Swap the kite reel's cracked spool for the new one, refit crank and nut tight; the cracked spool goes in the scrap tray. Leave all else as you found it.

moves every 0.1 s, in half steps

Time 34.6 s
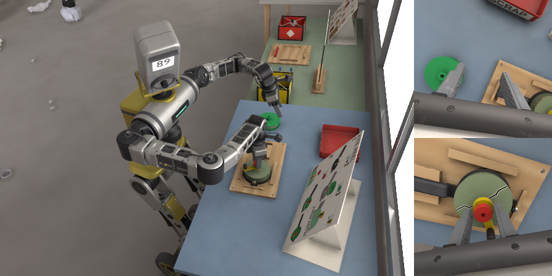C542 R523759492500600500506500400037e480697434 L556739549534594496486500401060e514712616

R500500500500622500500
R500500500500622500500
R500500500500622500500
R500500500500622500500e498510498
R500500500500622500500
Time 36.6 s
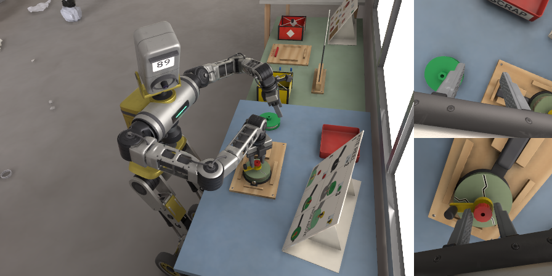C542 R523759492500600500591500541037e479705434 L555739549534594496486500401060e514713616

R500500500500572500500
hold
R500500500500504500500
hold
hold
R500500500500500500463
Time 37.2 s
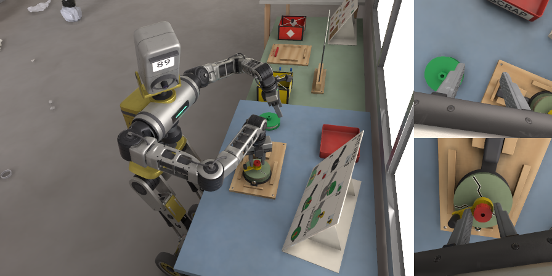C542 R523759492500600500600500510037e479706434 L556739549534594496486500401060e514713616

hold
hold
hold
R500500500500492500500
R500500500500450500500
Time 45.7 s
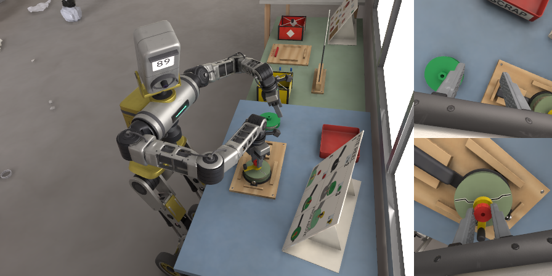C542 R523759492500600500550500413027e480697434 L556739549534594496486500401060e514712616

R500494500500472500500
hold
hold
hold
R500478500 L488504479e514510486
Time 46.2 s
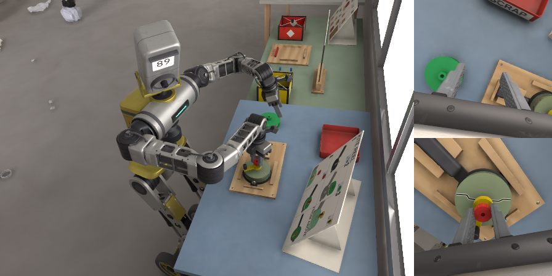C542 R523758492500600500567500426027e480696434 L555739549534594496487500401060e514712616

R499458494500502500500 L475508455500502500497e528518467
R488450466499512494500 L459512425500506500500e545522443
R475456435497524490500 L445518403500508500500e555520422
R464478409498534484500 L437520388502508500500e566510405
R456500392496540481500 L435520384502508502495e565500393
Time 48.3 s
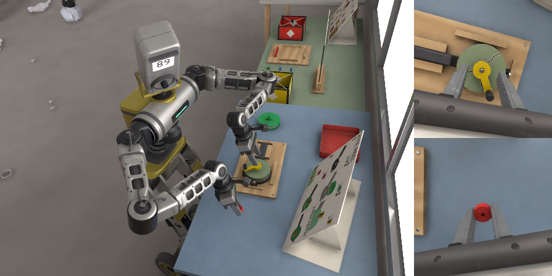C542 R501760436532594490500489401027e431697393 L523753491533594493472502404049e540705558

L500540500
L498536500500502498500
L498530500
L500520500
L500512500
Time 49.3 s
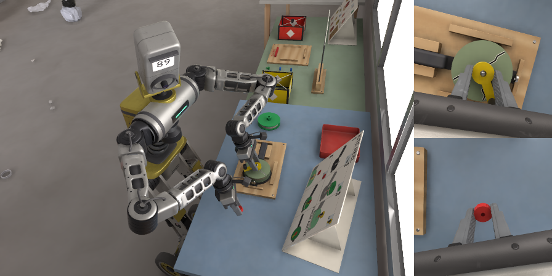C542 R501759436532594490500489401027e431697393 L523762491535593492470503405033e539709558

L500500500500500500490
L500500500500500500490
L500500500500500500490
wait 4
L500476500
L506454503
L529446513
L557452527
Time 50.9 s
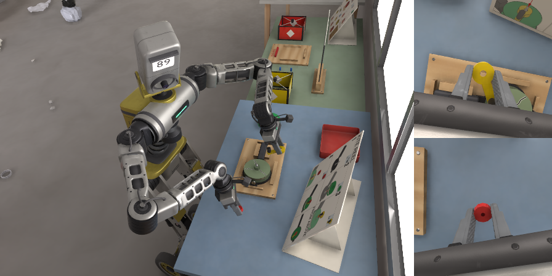C542 R501759436532594490500489401027e431697393 L549753504535593492468503405033e538702582

L614518556500504500500e484492552
L609524553e485500541
L597536548498504498500e489506525
L563560530
L529576513
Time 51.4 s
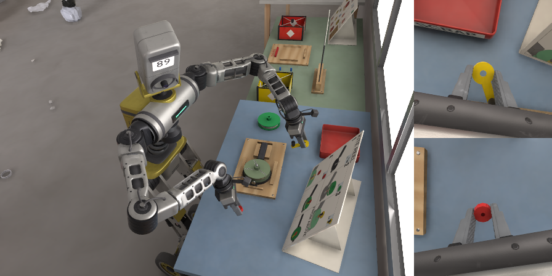C542 R501759436532594490500489401027e431697393 L578763518535593490465503406033e534702591

L508568503
L502550500500500500500
L498530498
L498518498500500500515
hold
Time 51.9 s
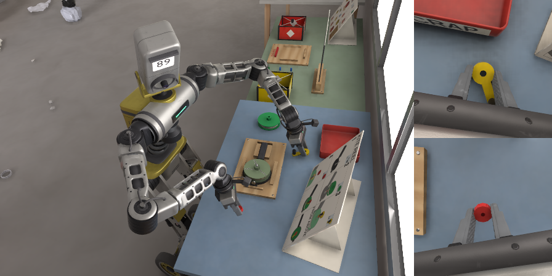C542 R501759436532594490500489401027e431697393 L579775518535593490465503406045e534707589

hold
hold
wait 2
L500480500
L500458500
L500432500
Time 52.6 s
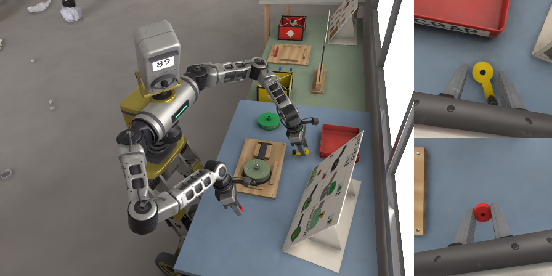C542 R501759436532594490500489401027e431697393 L579771518535593490465503406048e534706590

L496418500
L479416491500510502500
L456424479502524504500
L426452463502538504500e502476502
L403482450500550504497
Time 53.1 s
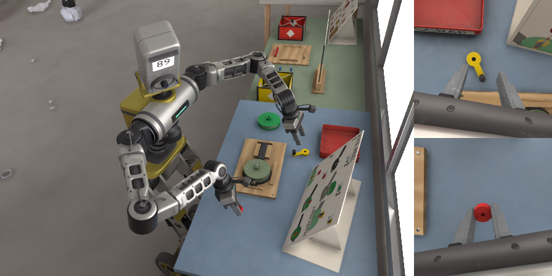C542 R501760436532594490500489401027e431697393 L570752514531594485451503413048e534699592

L389498447498556504500
L387500447496558504500
L387500447494558501500
L390500445494556499500
L391500447492554499500
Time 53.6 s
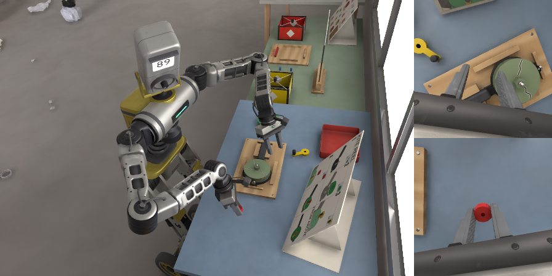C542 R501759436532594490500489401027e431697393 L540752500518593468414500449045e535700589

L401500452492550497500
L424498465492538497500e507502471
L450498476494526497500
L475500487
hold
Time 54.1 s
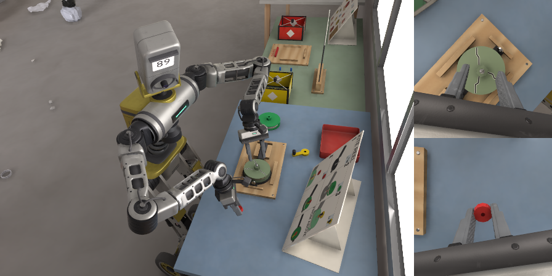C542 R501759436532594490500489401027e431697393 L523751491510591459403500478045e537701583

L500500500500500502500
hold
hold
L500516500
L500532500
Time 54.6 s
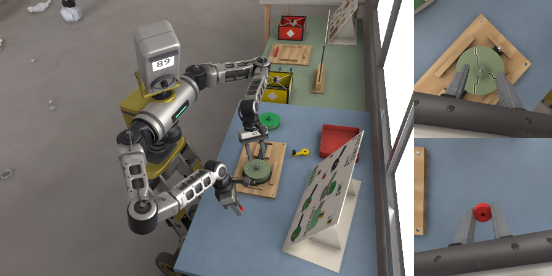C542 R501759436532594490500489401027e431697393 L523752491509591459403500478045e537702583

L500542500
L500540498500502500500
L500536500
L500528500
L500520500
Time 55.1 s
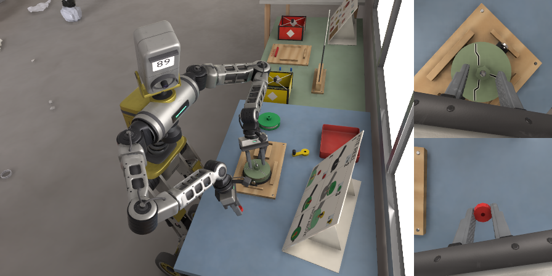C542 R501759436532594490500489401027e431697393 L523762491508591459402500479045e536707583

L498512500
hold
L500502500
L500500500500500500460
L500500500500500500460
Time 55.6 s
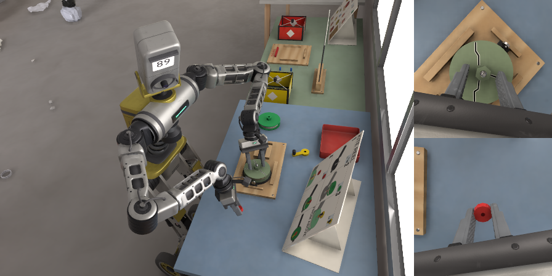C542 R501759436532594490500489401027e431697393 L523764491509591459402500479045e536708583

L500498500500500500463
hold
hold
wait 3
L500478500
L500452500
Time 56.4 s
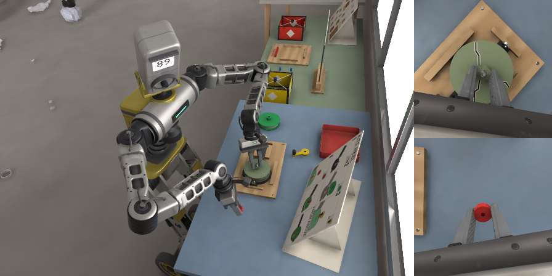C542 R501759436532594490500489401027e431697393 L523762491508591459402500479021e536707583

L500426500e506460497
L506412501500498500500e506454499
L529416511500492500500e500454514
L558432523502484500500
L591464533504476502500
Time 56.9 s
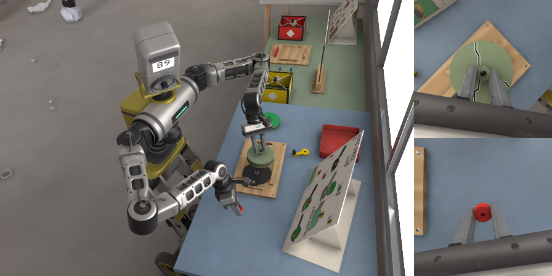C542 R500760436532594490500489401027e431697393 L529742493511591460404500473021e537697586

L612492539504472502500
L621508546502468500500
L621510546502466500500
L621510546502466500500
L622508544502468498500
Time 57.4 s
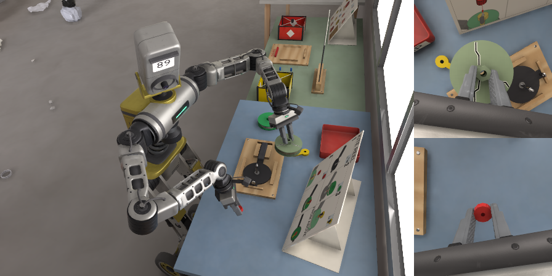C542 R501759436532594490500489401027e431697393 L557742504518592466414499449021e534697594

L622508544500468498500
L622508544500468498500e503494494
L622508544500466498500
L622506544500466496500
L622508544498468496500
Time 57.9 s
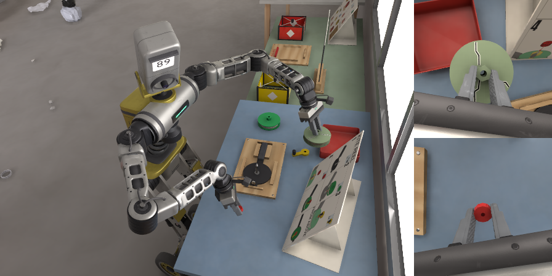C542 R501759436532594490500489401027e431697393 L592745517529592475435500424021e535697591

L620510544496468496500
L610520539498470496500
L595532533498474496500
L558542519
L522542505500494498500
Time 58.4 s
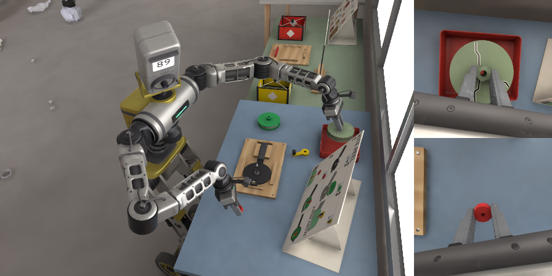C542 R501760436532594490500489401027e431697393 L618752527536591481455499411021e539700579

L502526496
L498510498500500498500
hold
hold
L503522494
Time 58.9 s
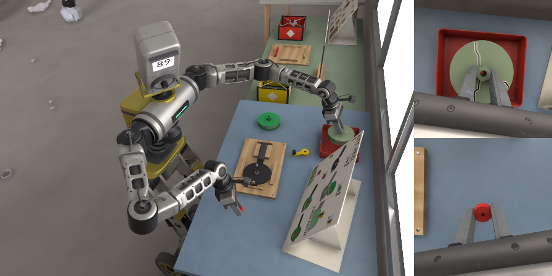C542 R501759436532594490500489401027e431697393 L618756527537591481455500411021e539701579

L503546490
L503556492
L500548496
L500532498
L500520498500500500522
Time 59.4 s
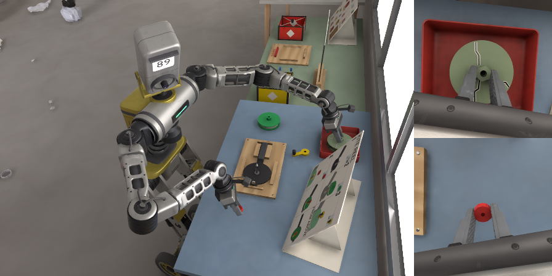C542 R501759436532594490500489401027e431697393 L619767526537591481455500411021e539706575

hold
hold
hold
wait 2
L500480500
L498454502
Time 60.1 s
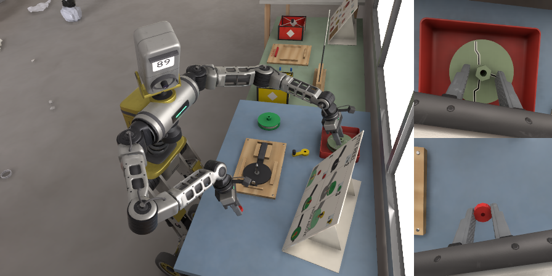C542 R501760436532594490500489401027e431697393 L619767525537591481455500411043e539706575

L489428509500496500500
L474420519500492502500
L443444542499486506500
L412476560499478508500
L397496572501474508500
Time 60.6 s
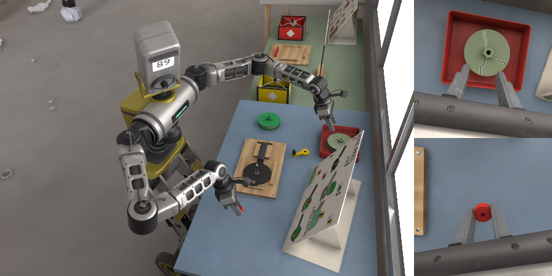C542 R501760436532594490500489401027e431697393 L607752534536592485465498406043e535699591

L393502574501472508500
L393504574501472508500
L393504574501472508500
L391506574501472508500
L393506574501472508500
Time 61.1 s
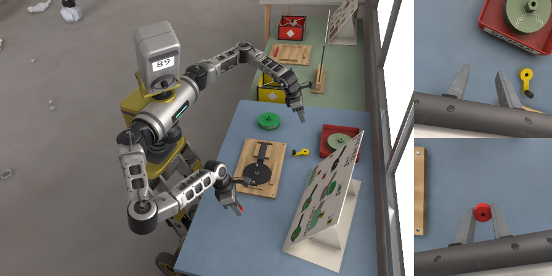C542 R501759436532594490500489401027e431697393 L579752553534594494490498401043e519696615

L393504574501472508500
L393504572501472506500
L395504570504472504500
L404508565504476504500e416484545
L432516546502482504500e440492527
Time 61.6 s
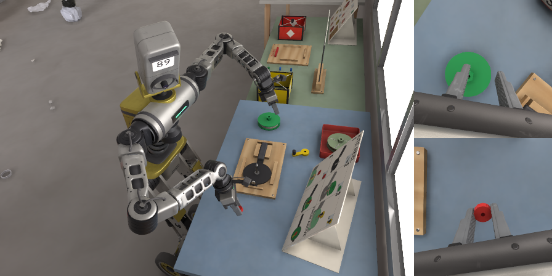C542 R501760436532594490500489401027e431697393 L552753572531595504514500401043e497691630

L461522526500490504500e466498514
L485516510
L496508504500498502500
hold
L500500500
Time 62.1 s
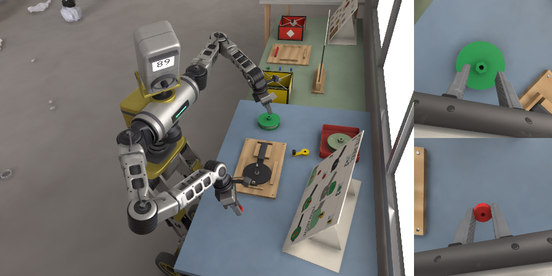C542 R501759436532594490500489401027e431697393 L546756575529596505519499402043e492691632

L500502500
L500516500
L502532500500502500500
L502540500
L502542502500502500500
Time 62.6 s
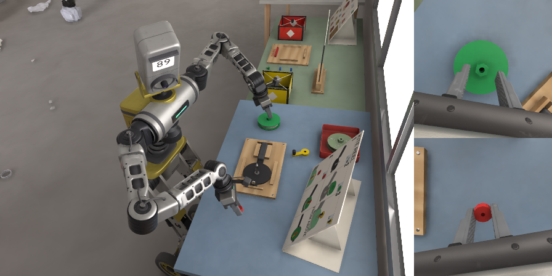C542 R501759436532594490500489401027e431697393 L547763575529596505518500402043e493691631

L502536502
L500530500
L498520498
L500512500
hold
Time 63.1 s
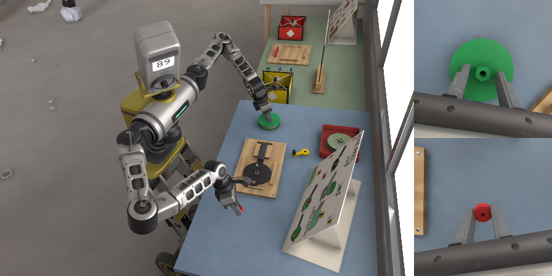C542 R501759436532594490500489401027e431697393 L547769575529596505518500402043e496691630

hold
L500500500500500500460
L500500500500500500460
L500500500500500500462
hold
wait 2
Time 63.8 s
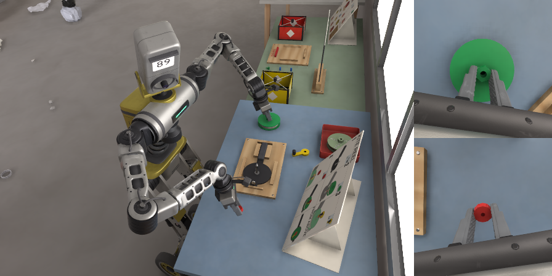C542 R501759436532594490500489401027e431697393 L547769575529596505518500402021e496691630

L500478500
L500454500
L500428498
L499414492500502500500
L491412471500506500500
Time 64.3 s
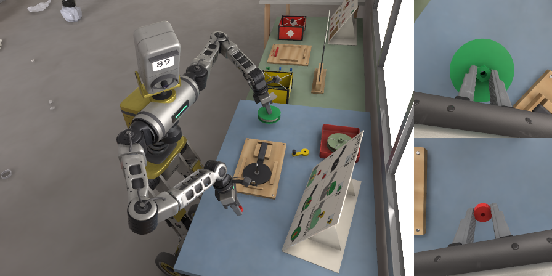C542 R501759436532594490500489401027e431697393 L547755575529596505518499402021e492690632

L482422446502510500500
L476450415502514500500
L470476394500518502500
L467492383500522502500
L466496381500522500500
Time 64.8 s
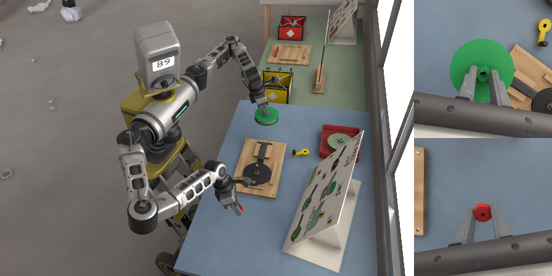C542 R501759436532594490500489401027e431697393 L540744552528596501503500400021e510693622

L466498379498522500500e604512403
L464498379498522500500
L466496381500522500500
L464498379500520502500
L464500379498522500500
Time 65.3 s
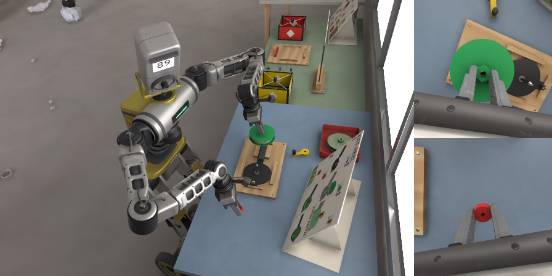C542 R501759436532594490500489401027e431697393 L531743520528596496484501401021e535696592

L464498381498522500500
L465500385498522500500
L470506396498518498500
L480518429498512498500
L490526465498508500500
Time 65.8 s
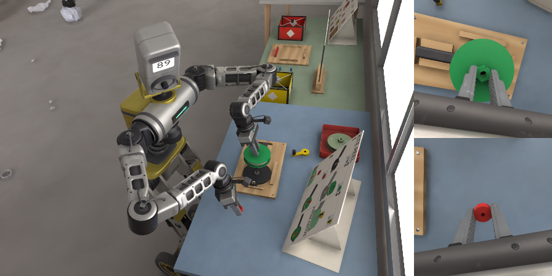C542 R501760436532594490500489401027e431697393 L523745493528596491468500405021e541699561

L497520490
hold
hold
hold
L500506500
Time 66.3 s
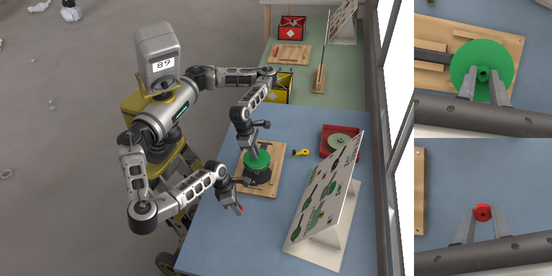C542 R501759436532594490500489401027e431697393 L522748491527596490466499406021e541700561

L500514500500498500500
L500518500
L500518500
L500524500e498506500
L500530500e498506500
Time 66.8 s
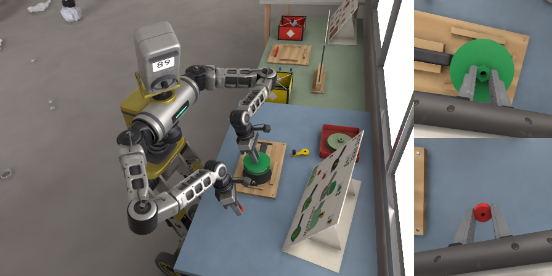C542 R501759436532594490500489401027e431697393 L522753491527596490467500406021e540702561

L500536500
L500540500
L500536500
L500532500
L500522500
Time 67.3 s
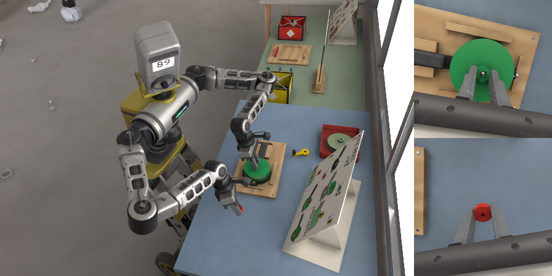C542 R501759436532594490500489401027e431697393 L523763491527596490467499406021e540707561

L500514500500500500522
hold
hold
hold
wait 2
L500476500
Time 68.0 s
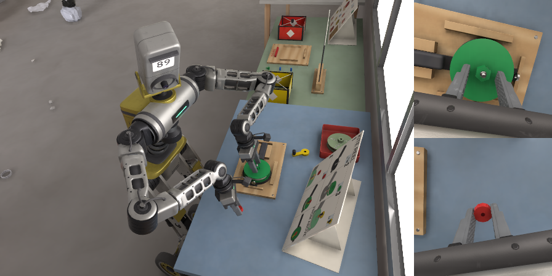C542 R501759436532594490500489401027e431697393 L522764491527596490467500406043e540708561

L506454503
L532442516
L565446530502500498503
L593468545502502496500
L611492553
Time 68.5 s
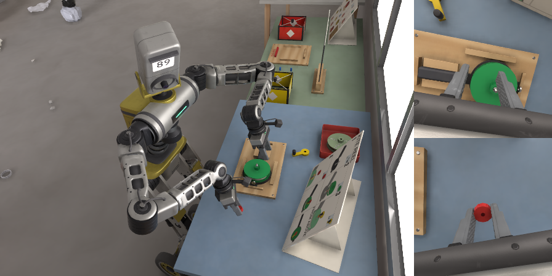C542 R501759436532594490500489401027e431697393 L538752498529595491466501406046e540701571

L620502556500500496500
L620504558502500496500
L620504558502502496500e486486553
L618506556500502496503
L609518553500500496500
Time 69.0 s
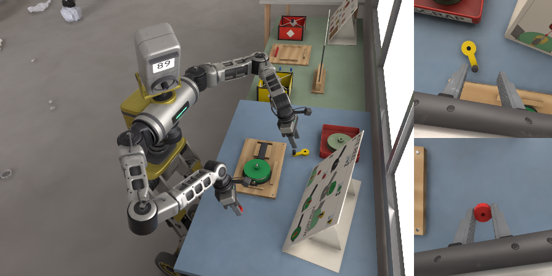C542 R501760436532594490500489401027e431697393 L570753514531595491465503406049e536698588

L591534545
L553546526
L519548508500500498500
L500532500
L498512498
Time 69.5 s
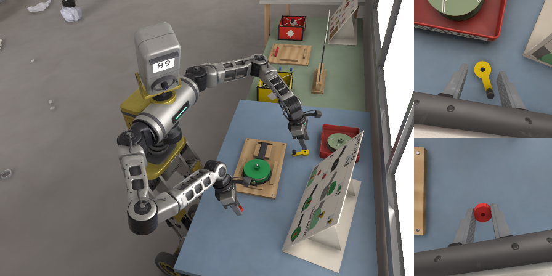C542 R501759436532594490500489401027e431697393 L579763519532594492465504406049e535702590

hold
hold
hold
L498516500
L500532500
L500542500
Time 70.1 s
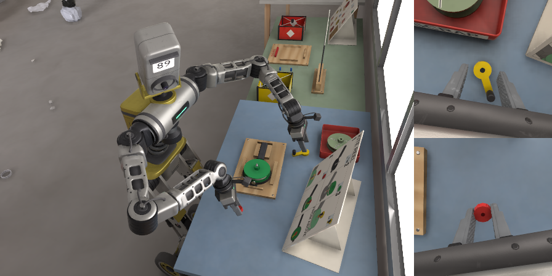C542 R501759436532594490500489401027e431697393 L579767519532594492466504406049e535703589

L500542500500502498500
L500538500
L500530500
L500518498
L500510500
